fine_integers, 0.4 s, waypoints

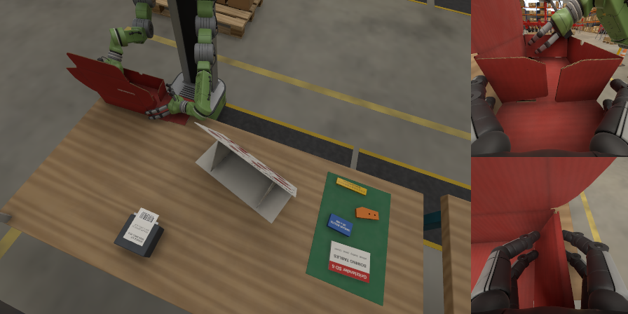R 634 -91 850, 79 0 -62, 0 -100 0, 29, tips 18 -22 147, 18 24 147, -18 25 146, -18 -28 147. L 583 144 829, -2 -98 -18, -100 2 0, 126, tips 18 95 131, 18 -97 132, -18 -96 133, -18 97 132. Base. Camera 1162 740 1716, -43 -12 -89, -36 93 4
63425,-9067,85040,28252,-58,13709,2947,1848,-2168,14673,1842,2379,14679,-1842,2520,14648,-1842,-2751,14704,58302,14381,82933,13290,-13562,11074,12610,1840,9538,13092,1842,-9687,13240,-1842,-9566,13270,-1842,9652,13240,0,0,0

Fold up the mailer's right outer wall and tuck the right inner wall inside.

63499,-9285,84971,28239,-54,13720,2358,1848,-1426,14672,1842,2434,14663,-1842,2611,14721,-1842,-2651,14704,58311,14355,82903,13290,-13564,11074,12610,1835,9561,13070,1842,-9707,13209,-1842,-9573,13263,-1842,9660,13230,10,-2,-1
